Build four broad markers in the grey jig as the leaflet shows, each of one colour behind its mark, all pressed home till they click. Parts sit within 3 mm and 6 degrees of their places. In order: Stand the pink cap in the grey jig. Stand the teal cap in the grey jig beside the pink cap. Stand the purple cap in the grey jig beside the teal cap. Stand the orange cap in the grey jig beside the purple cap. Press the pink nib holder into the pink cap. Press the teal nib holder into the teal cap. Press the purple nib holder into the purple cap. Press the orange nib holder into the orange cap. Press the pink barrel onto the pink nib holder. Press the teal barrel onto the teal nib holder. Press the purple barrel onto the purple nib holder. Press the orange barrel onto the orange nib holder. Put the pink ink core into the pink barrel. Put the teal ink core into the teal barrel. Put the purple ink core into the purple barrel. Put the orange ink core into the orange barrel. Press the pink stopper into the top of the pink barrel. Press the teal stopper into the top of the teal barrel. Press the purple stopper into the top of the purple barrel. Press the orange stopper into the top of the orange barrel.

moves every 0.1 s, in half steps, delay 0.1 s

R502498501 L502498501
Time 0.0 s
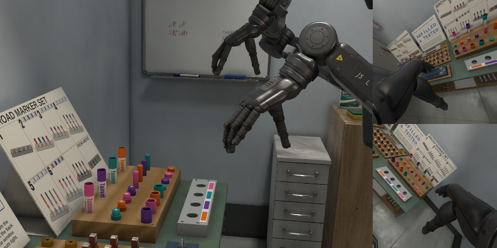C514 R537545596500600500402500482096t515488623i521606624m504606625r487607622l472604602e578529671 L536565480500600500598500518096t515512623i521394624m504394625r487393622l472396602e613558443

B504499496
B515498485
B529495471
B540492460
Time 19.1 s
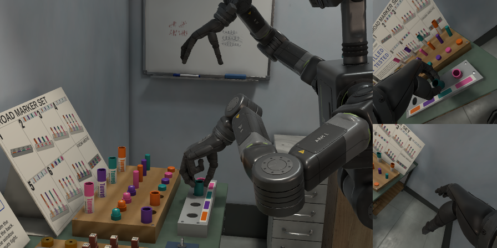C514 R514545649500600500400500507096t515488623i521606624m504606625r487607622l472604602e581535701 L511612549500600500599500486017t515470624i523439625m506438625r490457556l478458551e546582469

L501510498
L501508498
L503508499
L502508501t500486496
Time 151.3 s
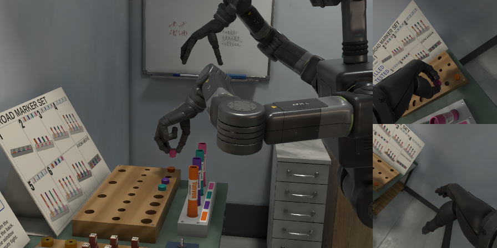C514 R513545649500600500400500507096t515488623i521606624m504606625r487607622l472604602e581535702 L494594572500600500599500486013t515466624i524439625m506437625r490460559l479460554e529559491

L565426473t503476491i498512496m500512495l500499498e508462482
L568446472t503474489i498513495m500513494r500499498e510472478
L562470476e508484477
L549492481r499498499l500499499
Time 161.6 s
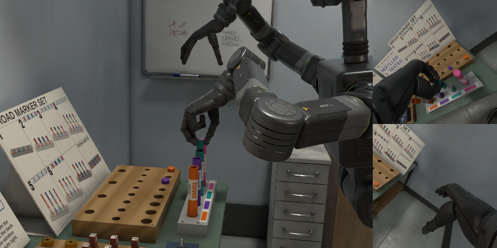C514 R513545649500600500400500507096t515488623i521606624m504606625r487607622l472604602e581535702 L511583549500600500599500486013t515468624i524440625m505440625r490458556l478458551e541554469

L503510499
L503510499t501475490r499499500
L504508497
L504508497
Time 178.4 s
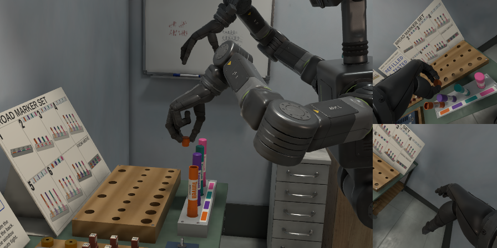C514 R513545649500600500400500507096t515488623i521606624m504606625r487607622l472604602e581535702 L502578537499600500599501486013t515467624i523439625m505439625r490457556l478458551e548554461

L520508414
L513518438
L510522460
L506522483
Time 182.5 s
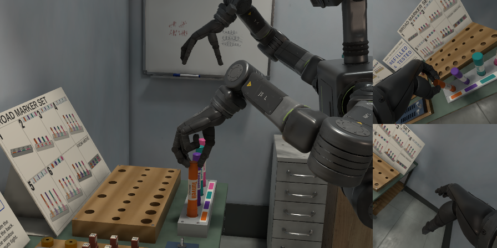C514 R514545649500600500400500507096t515488623i521606624m504606625r487607622l472604602e581535702 L506587517498600497599501486013t515467624i524440625m507439625r490457556l478458551e567557447

L503498499
L503486499i500499500m500499500
L503468499t500501500i500498500m500499500
L503448493t500507500i500492500m500493500r500501502l500501501
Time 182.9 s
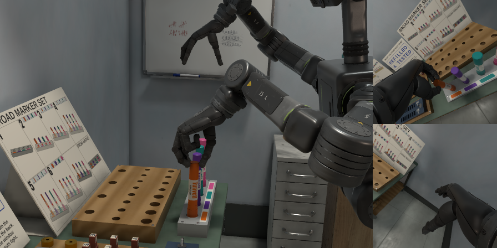C514 R513546649500600500400500507096t515488623i521606624m504606625r487607622l472604602e581535702 L507587517499600497599501486017t514470624i524438625m507437625r490457556l478458551e567557446

L507436481t500504500i500495500m500496500r500502503l501502502
L511428457t500508500i500492500m500492500r500503504l500501502
L520428434t501510500i500489500m500490500r500502506l501502503
L523434418t501515500i500485500m500485500r500501505l501501505
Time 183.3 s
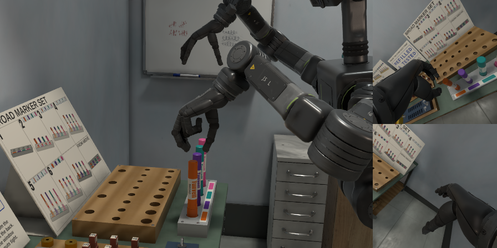C514 R513546649500600500400500507096t515488623i521606624m504606625r487607622l472604602e581535702 L508575513499600497599501486028t514475624i524431625m507432625r490459559l478460553e569554446

L525444419t500517500i500482500m500483500r500500504
L519458430t500513500i500488500r500499503l500500503
L517468444r500500502l500500502
L511478461r500500502l500500502
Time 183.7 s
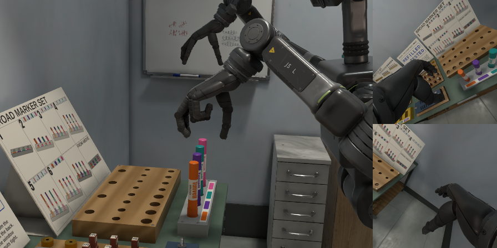C514 R514545649500600500400500507096t515488623i521606624m504606625r487607622l472604602e581535702 L512563497499600497599501486065t515493624i524412625m507413625r490460564l479461558e580552441

L507484475
L503492488
L502496496
hold
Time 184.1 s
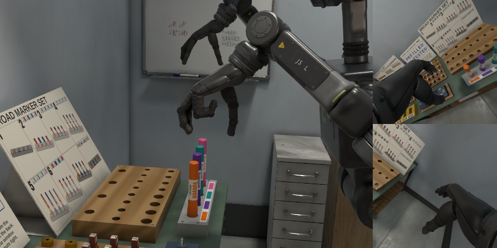C514 R514545649500600500400500507096t515488623i521606624m504606625r487607622l472604602e581535702 L513560491499600497599501486070t515496624i524411625m507411625r490460566l479461560e584552440

hold
hold
hold
L501498503
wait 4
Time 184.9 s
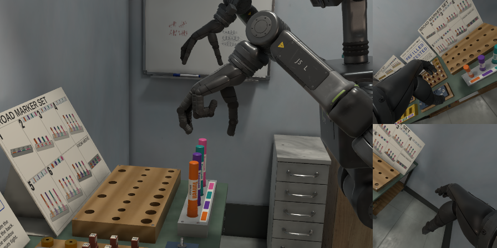C514 R514545649500600500400500507096t515488623i521606624m504606625r487607622l472604602e581535702 L513560491499600497599501486070t515496624i524411625m507411625r490460566l479461560e584552440

hold
hold
hold
hold
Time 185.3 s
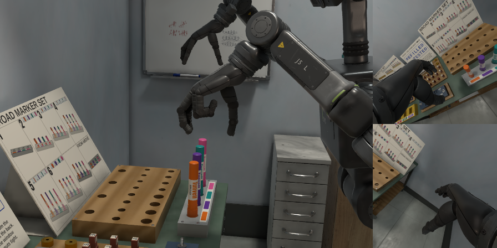C514 R514545649500600500400500507096t515488623i521606624m504606625r487607622l472604602e581535702 L513560491499600497599501486070t515496624i524411625m507411625r490460566l479461560e584552440

hold
hold
hold
hold
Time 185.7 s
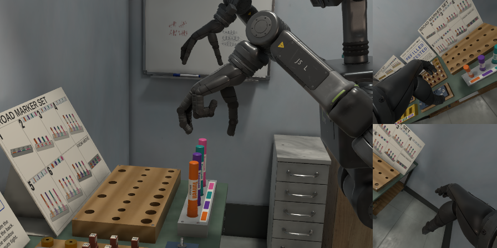C514 R514545649500600500400500507096t515488623i521606624m504606625r487607622l472604602e581535702 L513560491499600497599501486070t515496624i524411625m507411625r490460566l479461560e584552440

done
